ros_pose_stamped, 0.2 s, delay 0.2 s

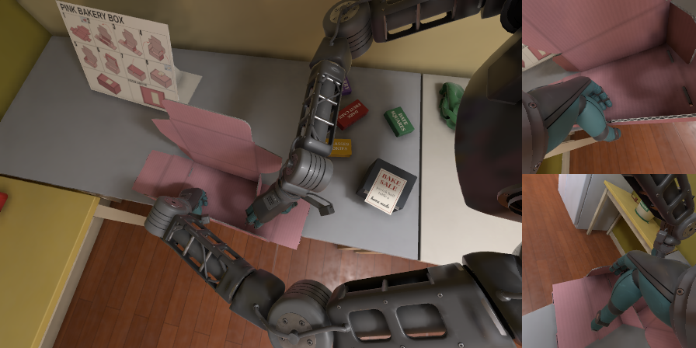R 397 226 895, -6 -6 -100, 73 68 -9, 96, tips 15 -13 123, 21 106 124, 4 106 126, -13 107 121. L 625 269 805, -10 26 -96, -34 90 28, 48, tips 15 -14 124, 21 -76 125, 4 -78 125, -12 -74 122. Base. Camera 349 318 1545, 17 -28 -95, -95 -29 -9
right_pose: {position: {x: 0.3968, y: 0.2264, z: 0.8949}, orientation: {x: -0.400, y: -0.916, z: 0.039, w: 0.018}}
right_gripper: {position: 0.0960}
right_thumb: {thumb_x: 0.0153, thumb_y: -0.0125, thumb_z: 0.1228}
right_index: {index_x: 0.0212, index_y: 0.1058, index_z: 0.1238}
right_middle: {middle_x: 0.0045, middle_y: 0.1064, middle_z: 0.1257}
right_ring: {ring_x: -0.0126, ring_y: 0.1067, ring_z: 0.1214}
left_pose: {position: {x: 0.6252, y: 0.2685, z: 0.8046}, orientation: {x: 0.180, y: -0.974, z: -0.138, w: 0.024}}
left_gripper: {position: 0.0480}
left_thumb: {thumb_x: 0.0152, thumb_y: -0.0141, thumb_z: 0.1244}
left_index: {index_x: 0.0208, index_y: -0.0760, index_z: 0.1246}
left_middle: {middle_x: 0.0040, middle_y: -0.0782, middle_z: 0.1246}
left_ring: {ring_x: -0.0122, ring_y: -0.0742, ring_z: 0.1219}
base: {forward: 0.0000, left: 0.0000, turn_left: 0.000}

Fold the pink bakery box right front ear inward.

right_pose: {position: {x: 0.3914, y: 0.2535, z: 0.8952}, orientation: {x: -0.264, y: -0.961, z: 0.073, w: 0.039}}
right_thumb: {thumb_x: 0.0152, thumb_y: -0.0126, thumb_z: 0.1228}
right_index: {index_x: 0.0213, index_y: 0.1057, index_z: 0.1238}
right_middle: {middle_x: 0.0045, middle_y: 0.1066, middle_z: 0.1256}
right_ring: {ring_x: -0.0126, ring_y: 0.1064, ring_z: 0.1212}
left_pose: {position: {x: 0.6200, y: 0.2724, z: 0.7954}, orientation: {x: 0.179, y: -0.972, z: -0.150, w: 0.028}}
left_gripper: {position: 0.0495}
left_thumb: {thumb_x: 0.0155, thumb_y: -0.0143, thumb_z: 0.1246}
left_index: {index_x: 0.0205, index_y: -0.0787, index_z: 0.1254}
left_middle: {middle_x: 0.0039, middle_y: -0.0786, middle_z: 0.1254}
left_ring: {ring_x: -0.0122, ring_y: -0.0740, ring_z: 0.1219}
